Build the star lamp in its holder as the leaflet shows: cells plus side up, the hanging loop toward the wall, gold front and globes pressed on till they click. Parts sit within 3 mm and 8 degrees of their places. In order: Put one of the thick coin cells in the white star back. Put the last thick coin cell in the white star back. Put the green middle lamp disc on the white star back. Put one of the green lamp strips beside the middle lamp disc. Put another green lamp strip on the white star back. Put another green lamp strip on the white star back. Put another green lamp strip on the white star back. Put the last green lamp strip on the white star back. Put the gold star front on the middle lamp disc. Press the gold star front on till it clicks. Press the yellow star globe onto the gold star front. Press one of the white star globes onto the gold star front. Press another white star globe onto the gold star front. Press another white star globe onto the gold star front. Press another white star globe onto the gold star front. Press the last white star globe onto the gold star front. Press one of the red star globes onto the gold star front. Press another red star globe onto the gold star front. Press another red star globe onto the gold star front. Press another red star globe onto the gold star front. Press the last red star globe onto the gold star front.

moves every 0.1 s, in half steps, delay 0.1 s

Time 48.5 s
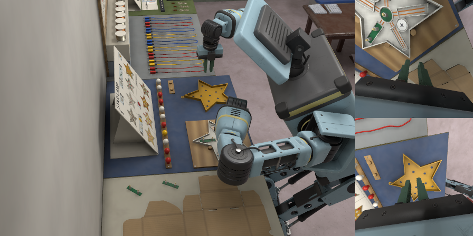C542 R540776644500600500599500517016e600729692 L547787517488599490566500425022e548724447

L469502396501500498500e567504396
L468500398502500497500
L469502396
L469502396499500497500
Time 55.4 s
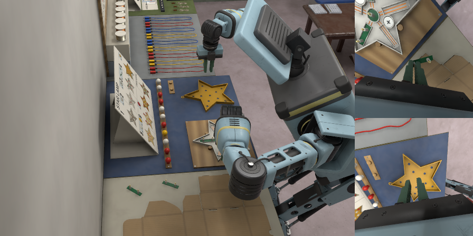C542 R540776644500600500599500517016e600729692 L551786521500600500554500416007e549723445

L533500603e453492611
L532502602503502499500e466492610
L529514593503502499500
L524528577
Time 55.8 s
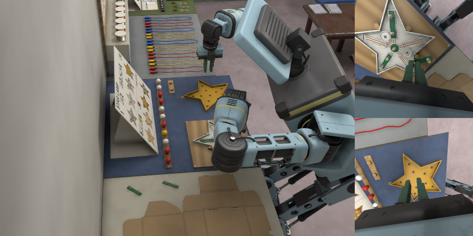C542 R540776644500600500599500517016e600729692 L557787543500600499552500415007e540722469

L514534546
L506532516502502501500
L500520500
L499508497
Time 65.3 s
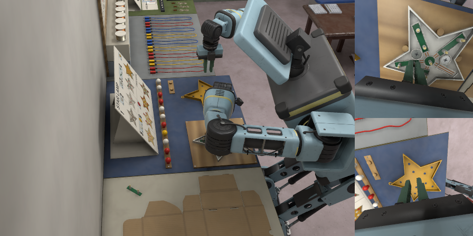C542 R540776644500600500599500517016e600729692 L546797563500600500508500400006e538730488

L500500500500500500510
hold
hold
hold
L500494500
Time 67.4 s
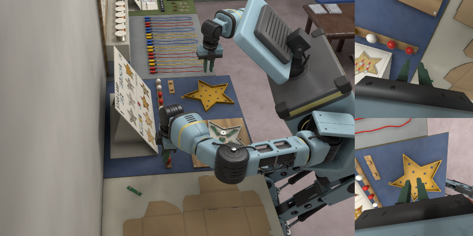C542 R540776644500600500599500517016e600729692 L486788513486599497522500402022e543727456

L412502427497494508500e498504503
L411502429497494508500e496506512
L414506434500494507500
L424514441500496507500
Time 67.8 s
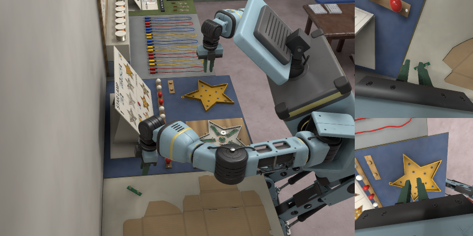C542 R540776644500600500599500516016e600729692 L468788497482598495526500404022e542729459

L448524462
L476530486498498503500
L493522500499498502500
L499508502
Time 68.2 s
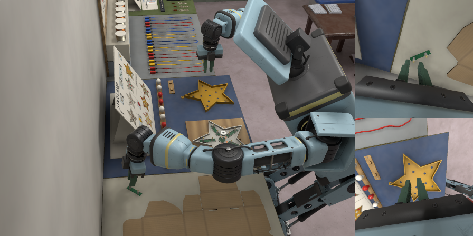C542 R540776644500600500599500517016e600729692 L461794491480598494528500404022e541733463

hold
hold
L496512499
L494522498
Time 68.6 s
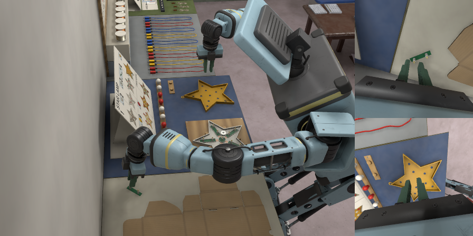C542 R540776644500600500599500517016e600729692 L461794491480598494528500404022e541733463

L494526498
L494520498499498502500
L498514499
L500504500500500500500
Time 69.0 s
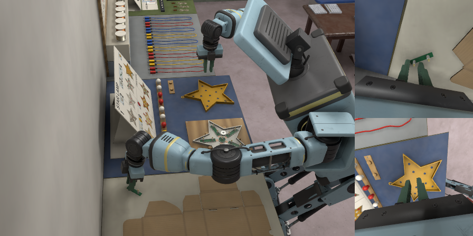C542 R540776644500600500599500517016e600729692 L460799491480598494529500404022e541736464

hold
L500500500500500500478
L500500500
hold
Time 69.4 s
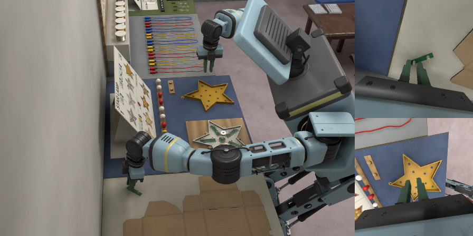C542 R540776644500600500599500517016e600729692 L460799491480598494529500404007e541736464

hold
L500494500500502500500
L503472502500506500500
L511448505500510500500
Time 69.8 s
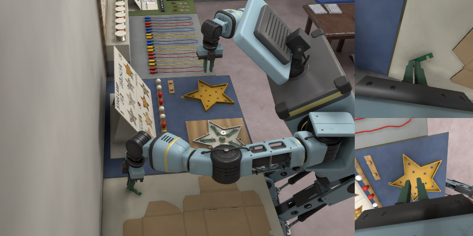C542 R540776644500600500599500517016e600729692 L460797491480598494527500404006e541734463

L535436519500520500500
L559440534500528500500
L581464544500532500500
L594488550501534498500
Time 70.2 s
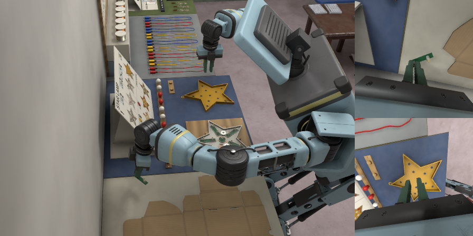C542 R540776644500600500599500517016e600729692 L471785498478598498508500400006e545727453

L597500552501534498500
L598502555499534497500e515488471
L598502555499534497500e511488481
L598502555501534498500e509494484
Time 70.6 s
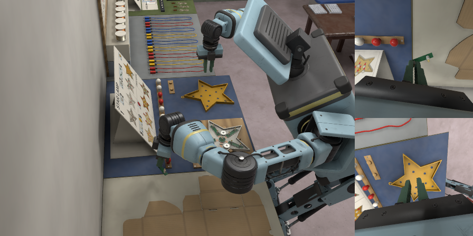C542 R540776644500600500599500517016e600729692 L492785510479598503483499401006e548725446

L598502555501534498500e505494493
L598500555501534498500
L598500555501534498500
L599504554499534497500
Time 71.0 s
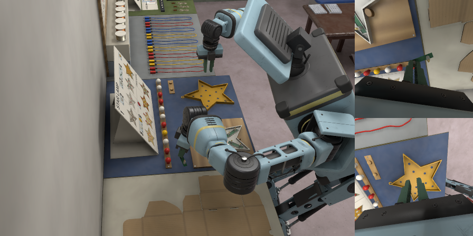C542 R540776644500600500599500517016e600728692 L513785522480598509459500409006e549724445

L599500554500534500500
L598500555500534500500e487494525
L598500555501534498500e485490536
L596502554499534497500
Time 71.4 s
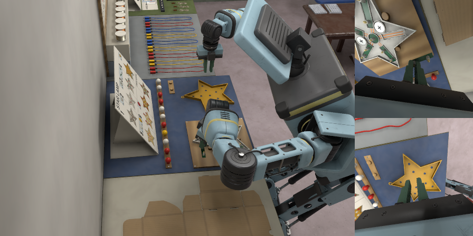C542 R540776644500600500599500517016e600729692 L534785534483598513437500422006e546723451

L585514549500532500500
L571530542500528500500
L541536526501520498500
L514532512501510498500
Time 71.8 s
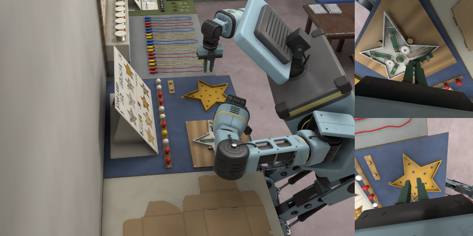C542 R540776644500600500599500517016e600729692 L548790543486598516423499436006e542725460

L501520503501504498500
L499508502500502500500
hold
hold
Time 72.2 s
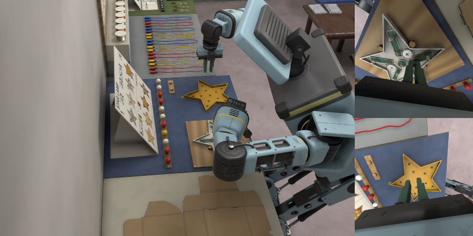C542 R540776644500600500599500517016e600729692 L548793544487598516421500438006e542727460

L500504500512500501500
L500508500523500499500
L501508498518500498500
L501508498
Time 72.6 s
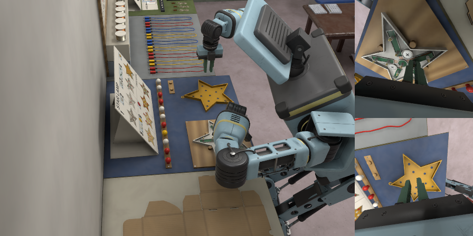C542 R540776643500600500599500517016e600729692 L548794543487596527422507438006e544731454

L500506500
L499504497499500502500
L498502496496500502500
L499504497492500502500
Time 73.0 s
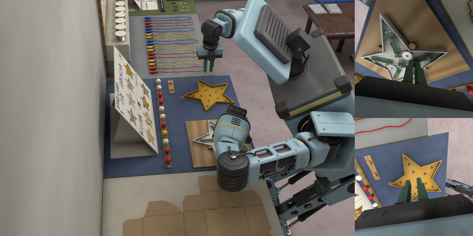C542 R540776644500600500599500517016e600729692 L548795543487596526421506438006e544732454

L502506501489500502500
L501508503488500504500
L501506503
hold
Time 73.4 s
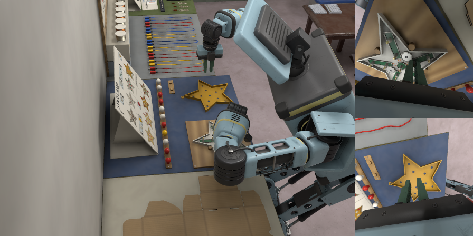C542 R540776644500600500599500517016e600729692 L548797543485597519421500438006e542730459

hold
R482524498500508500504 L500500500500500500510
R463552494500516500500 L500496500
R451572490501522498500 L502476497499498497500e502478497
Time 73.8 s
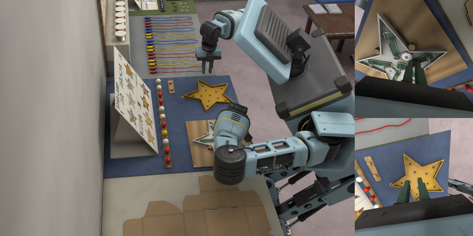C542 R536781643500600500599500511020e596729691 L548796543485597519421500438016e542730459

R451578490500524500500 L504452491499496497500e506462487
R466568493500518500500 L500434471498486496500
R487548498500510500500 L498432450496478495500
R498526499 L497452423496474492500
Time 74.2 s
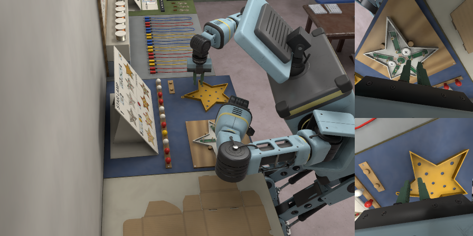C542 R529795642501600500600499498020e589731689 L549784537486598516428501431016e545722453

R500506500 L498478404494472491500
L499492395494472491500e554496411
L500494393496472492500e566496404
L500494393496472492500
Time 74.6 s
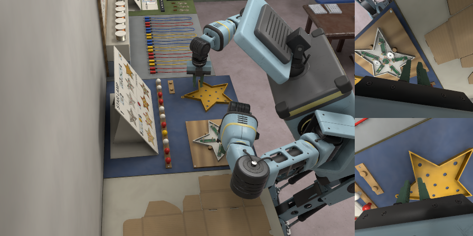C542 R529796642501600500600499498020e589733689 L549780516489599511444503417016e557720434

L500494393493472493500
L502496395493474493500
L500494393494474491500
L500492393494472491500e589510437
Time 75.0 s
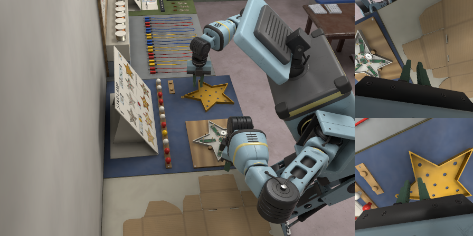C542 R529796642501600500600499498020e589733689 L550779493494600506462503408016e576723417

L499494395493472493500e588508446
L501494396495472494500
L502494402496474492500
L501496421495480494500
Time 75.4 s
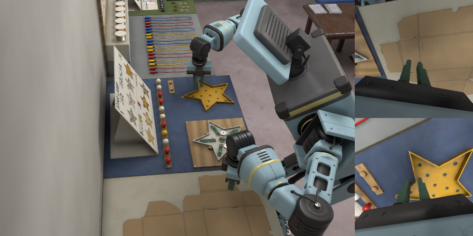C542 R529796642501600500600499498020e589733689 L551778471499600502481502402016e595727407

L499498446495486497500
L498498472
L498500492498498499500
L500500500
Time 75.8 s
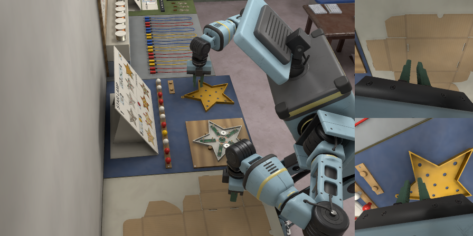C542 R529796642501600500600499498020e589733689 L551777464500600500488500401016e600728405

hold
R500502500
R505512503499502502500
R509524508499504502500
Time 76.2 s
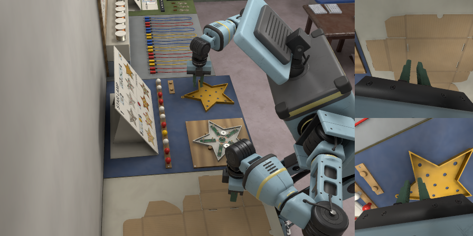C542 R530797642500600500600500497020e590733689 L551777464501600500488500401016e600728405

R509528508
R503524502
R500514500
hold
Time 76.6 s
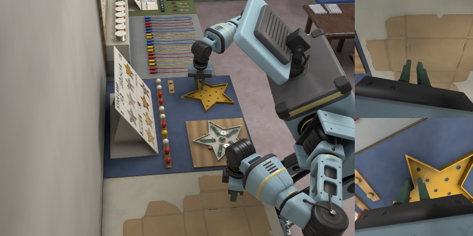C542 R531802643500600500600500496020e591734689 L551777464501600500488500401016e600728405

R500500500
R500500500502500501480
R500500500
R500500500500500500500
hold
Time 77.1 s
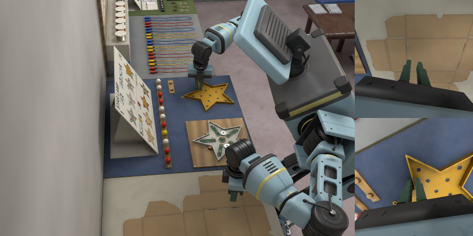C542 R531802643500600500600500496002e591734689 L551777464500600500488500401016e600728405

R500496500
R500472500e502484501
R500446493
R503434468
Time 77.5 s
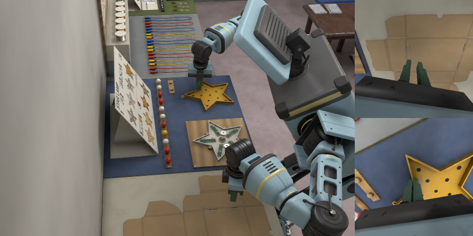C542 R531798643499600500600501496002e591732690 L551777464501600500488500401016e600728405

R503440439
R502460412
R504484396
R505498390
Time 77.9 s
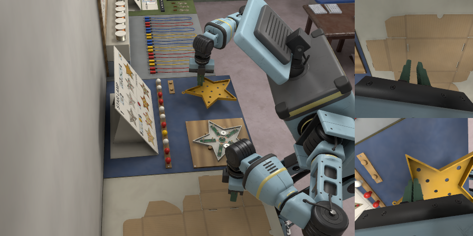C542 R531788628499600501600501496002e581729684 L551777464500600500488500401016e600728405

R503498390e422486451
R503498390e420484440
R503498390e422488434
R504498391e425492426
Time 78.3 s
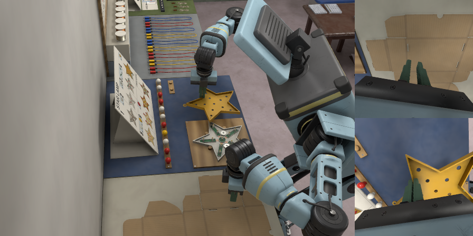C542 R533787605499600501600501496002e564726672 L551777464500600500488500401016e600728405

R505498390e428494421
R505496390e432496415
R504498391498498499500e441492413
R503496390
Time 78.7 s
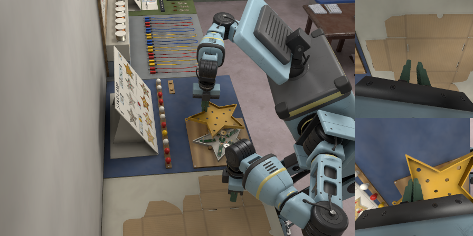C542 R534787581500600501600500496002e549725653 L551777464501600500488500401016e600728405

R503498390
R504506399
R504508410
R502518443
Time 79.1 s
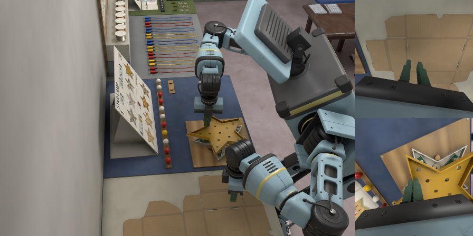C542 R535787558500600501600500496002e541726633 L551777464501600500488500401016e600727405

R501526477e493508478
R499520497
hold
hold
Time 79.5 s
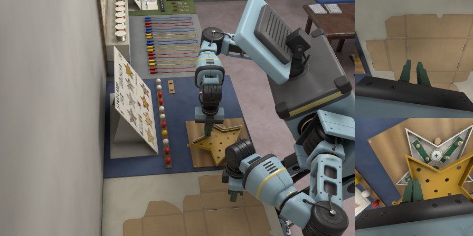C542 R535792553500600500600500496002e540727630 L551777464501600500488500401016e600728405

hold
R503502517
R509502533
R511502544
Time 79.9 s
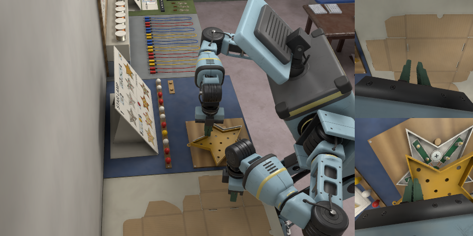C542 R536792555500600500600500496002e541727633 L551777464500600500488500401016e600728405

R512502547499500497500
R509504540
R508504530501500498500
R503508517
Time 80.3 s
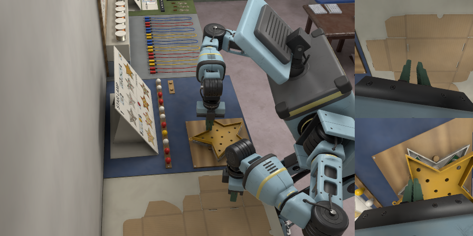C542 R538792564501600500600499496002e543728641 L551777464500600500488500401016e600728405

R501512506
R500514500
R500514500
R500512500
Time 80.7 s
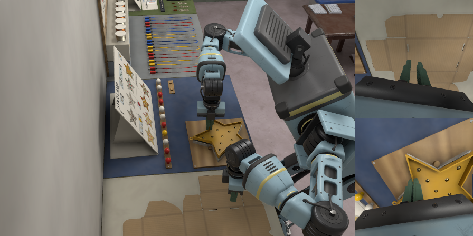C542 R538795566501600500600499497002e544730642 L551777464501600500488500401016e600728405

R500508500
R500504500
hold
hold
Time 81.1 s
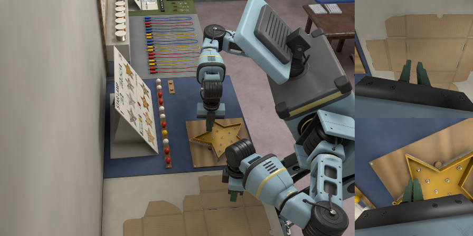C542 R538797566501600500600499496002e543730642 L551777464500600500488500401016e600728405

R500500500500500500514
hold
hold
hold
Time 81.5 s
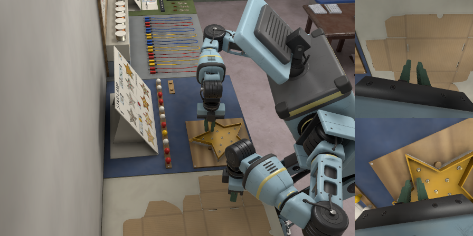C542 R538797566501600500600499497016e543730642 L551777464500600500488500401016e600728405

R500496500
R500480500
R501466498e501474498
R513468487
R529480476
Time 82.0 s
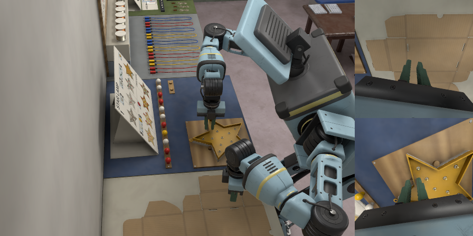C542 R538792566501600500600499496016e543727641 L551777464501600500488500401016e600728405

R546494458
R557506449
R547514457
R530518474
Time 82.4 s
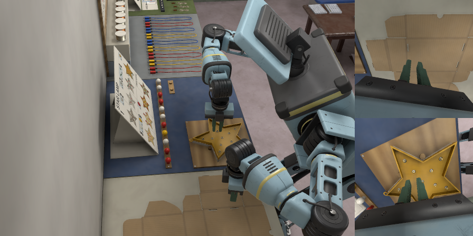C542 R549791557501600501600499497016e541727632 L551777464501600500488500401016e600728405

R514512490
R504504498
hold
hold
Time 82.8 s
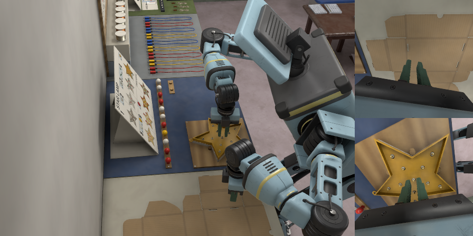C542 R551793555501600500600499496016e540728630 L551777464500600500488500401016e600728405

R498510499
R497520501
R499522502
R500516500
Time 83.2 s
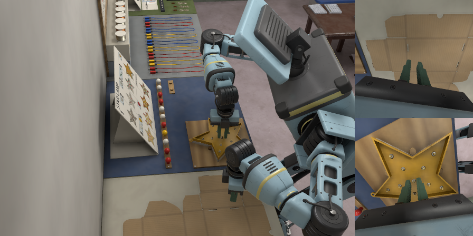C542 R551796555501600500600499497016e540730630 L551777464500600500488500401016e600728405

R500512500
R500514500
R500520500
R500524500
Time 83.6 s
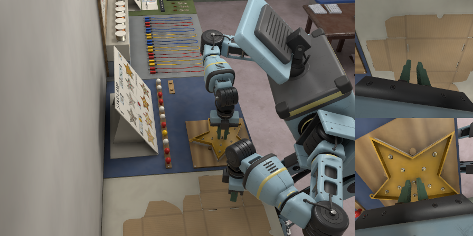C542 R551797555500600500600500496016e540731630 L551777464500600500488500401016e600728405

hold
R500520500
R500510500e499498497
R500498500
R500496500
